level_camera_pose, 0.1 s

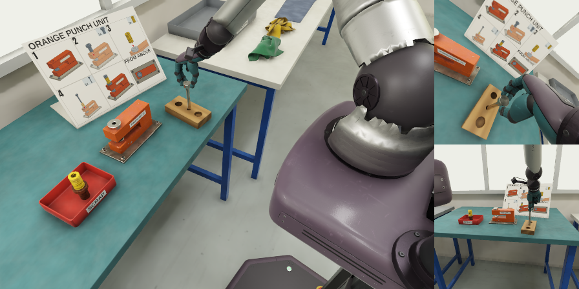R -87 541 804, -1 100 -1, -81 0 58, 19, tips 15 30 124, 25 65 126, 5 62 125, -10 43 56, -22 42 51. Camera 683, 2 72 69, 100 -2 0
R478635451499600499419500558019t500500500i500500500m500500500r500500500l500500500

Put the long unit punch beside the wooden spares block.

R478637451498600499419499558004t503517495i497489496m501494497
